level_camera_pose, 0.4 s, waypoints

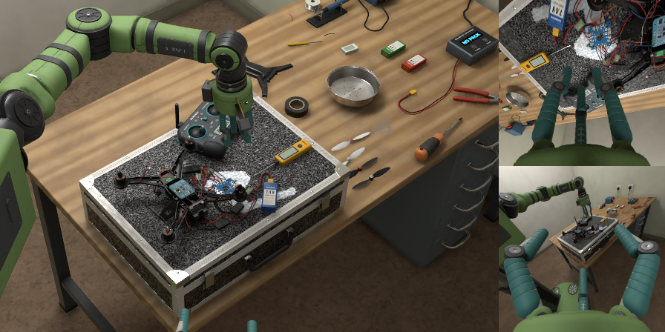R -16 1063 665, 2 7 100, 95 -30 0, 102. L 14 1270 1278, 9 100 -3, -73 4 -69, 37. Camera 2250, 2 73 68, 100 -3 0
R496766416502507600595470500102 L504817570509600497427504431037

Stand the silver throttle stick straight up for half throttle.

R496766416503507600595470500102 L482823593518598491416510447028
